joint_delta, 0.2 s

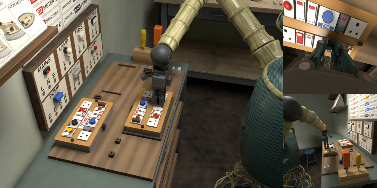R joints 133 32 57 123 -62 -66 74, 571 -47 87, 1 0 -100, 2 -100 0, 21. Torso joints 468. Camera 329 1011 965, 23 -75 -62, -96 -29 -1

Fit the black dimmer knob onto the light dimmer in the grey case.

R494503505501499496501512
